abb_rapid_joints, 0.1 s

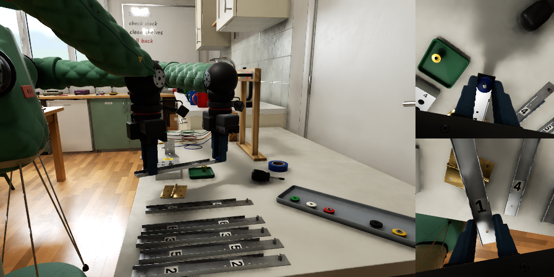R joints -5 119 -13 134 100 -57 27, 488 -486 84, 0 0 -100, 22 -98 0, 24. L joints 90 -17 -92 66 -89 89 -85, 684 -442 80, -1 3 -100, 22 -98 -3, 22. Torso joints 564. Camera 414 -1086 294, 34 91 -23, 94 -35 -1
T_ROB_R: MoveAbsJ [-5.3,119.2,-13.0,134.4,99.6,-56.8,27.1], vmax, fine, tool0;
T_ROB_R: g_MoveTo 24.4;
T_ROB_L: MoveAbsJ [89.9,-16.9,-91.9,65.8,-89.4,89.4,-84.8], vmax, fine, tool0;
T_ROB_L: g_MoveTo 21.5;
Set_torso [564.3];

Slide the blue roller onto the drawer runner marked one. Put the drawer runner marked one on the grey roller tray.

T_ROB_R: MoveAbsJ [-5.2,119.2,-13.1,134.4,99.5,-56.7,27.1], vmax, fine, tool0;
T_ROB_R: g_MoveTo 0.0;
T_ROB_L: MoveAbsJ [89.8,-16.8,-92.0,65.9,-89.4,89.3,-84.8], vmax, fine, tool0;
T_ROB_L: g_MoveTo 19.8;
